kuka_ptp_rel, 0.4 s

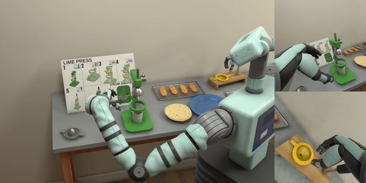R joints 81 104 -105 95 -112 31 -144, 456 -570 129, 4 -1 -100, 94 -33 4, 25, tips 13 20 105, 18 58 105, 3 58 105. L joints 26 55 22 98 133 -101 32, 455 342 303, 2 -64 -77, -86 39 -34, 65, tips 13 0 104, 18 -78 105, 3 -78 105. Torso joints 310. Base. Camera -449 1065 1103, 61 -57 -54, -68 -73 0

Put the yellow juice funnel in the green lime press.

R: PTP_REL {A1 -2.26, A2 -5.69, A3 -5.91, A4 -10.72, A5 14.65, A6 -10.46, A7 -7.89}
R: GRIP(25.0)
L: PTP_REL {A1 -0.13, A2 0.09, A3 0.17, A4 0.16, A5 0.13, A6 0.00, A7 0.07}
L: GRIP(65.7)
